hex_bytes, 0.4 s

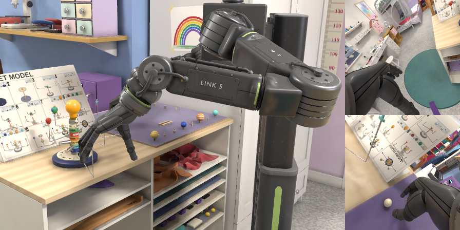R -216 470 1600, -1 100 0, -95 -1 33, 20, tips 13 17 105, 13 62 105, 5 36 62, -8 34 56, -18 33 50. L -124 309 777, 0 100 0, 100 0 3, 81, tips 13 10 103, 18 -89 104, 3 -90 105, -11 -90 102, -24 -88 86. Base. Camera 525, 1 27 96, 100 -2 0

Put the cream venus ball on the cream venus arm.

89080391E800800800C3D7FF8148008007F4800800800800800800800800800800800800800800800800000800800800800800800800800800800800800800800800800800800
